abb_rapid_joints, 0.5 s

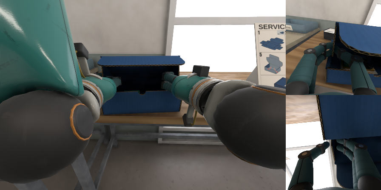R joints 50 43 -63 131 -40 -86 -7, 504 -108 100, 99 2 -12, -2 100 4, 18, tips 0 -19 145, 12 16 147, -12 16 146. L joints 125 18 -139 127 -157 115 80, 498 104 101, 99 10 -11, 10 -99 4, 0, tips 0 7 145, 12 -7 146, -12 -8 146. Torso joints 416. Base. Head -1 26. Camera 192 -2 198, 90 -1 -44, -2 -100 0
T_ROB_R: MoveAbsJ [49.7,43.3,-63.0,130.5,-40.3,-85.9,-6.9], vmax, fine, tool0;
T_ROB_R: g_MoveTo 17.6;
T_ROB_R: Set_thumb [0.0,-18.9,145.0];
T_ROB_R: Set_index [11.5,15.9,146.6];
T_ROB_R: Set_middle [-11.5,15.8,146.1];
T_ROB_L: MoveAbsJ [125.1,17.7,-139.4,127.4,-156.6,115.0,79.6], vmax, fine, tool0;
T_ROB_L: g_MoveTo 0.0;
T_ROB_L: Set_thumb [0.0,7.3,144.7];
T_ROB_L: Set_index [11.5,-7.0,146.1];
T_ROB_L: Set_middle [-11.5,-8.1,146.4];
Set_torso [415.8];
Set_base [0.0,0.0,0.0];
Set_head [-0.9,25.9];

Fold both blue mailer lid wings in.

T_ROB_R: MoveAbsJ [47.5,43.3,-59.1,137.3,-36.7,-98.2,-14.5], vmax, fine, tool0;
T_ROB_R: g_MoveTo 22.9;
T_ROB_R: Set_thumb [0.0,-20.6,145.0];
T_ROB_R: Set_index [11.5,19.0,146.6];
T_ROB_R: Set_middle [-11.5,19.9,146.1];
T_ROB_L: MoveAbsJ [125.1,17.6,-139.4,127.3,-156.6,114.9,79.6], vmax, fine, tool0;
T_ROB_L: Set_thumb [0.0,-5.5,138.4];
T_ROB_L: Set_index [11.5,3.6,141.5];
T_ROB_L: Set_middle [-11.5,3.9,140.7];
